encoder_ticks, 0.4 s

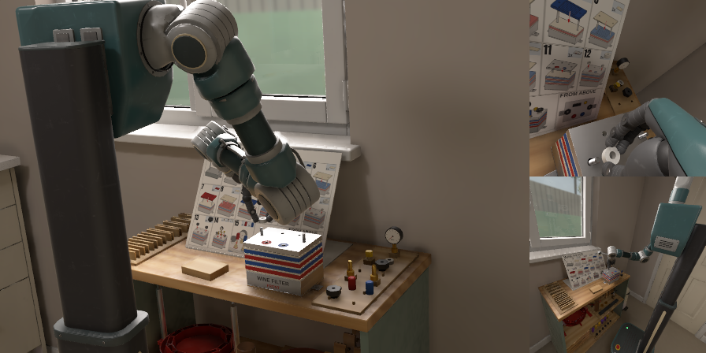R joints 21 17 -51 102 -10 -114 103, 448 -85 163, 0 -1 -100, 49 -87 0, 15, tips 15 30 125, 24 59 126, 7 60 125, -10 42 57, -22 41 52. Torso joints 877. Base. Camera -971 -699 701, 89 38 -27, 37 -93 -7
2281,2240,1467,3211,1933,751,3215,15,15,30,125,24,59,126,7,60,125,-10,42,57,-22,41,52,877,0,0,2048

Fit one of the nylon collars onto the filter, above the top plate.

2280,2226,1462,3186,1926,767,3222,0,15,39,122,23,54,124,6,56,123,-11,42,57,-21,41,52,877,0,0,2048
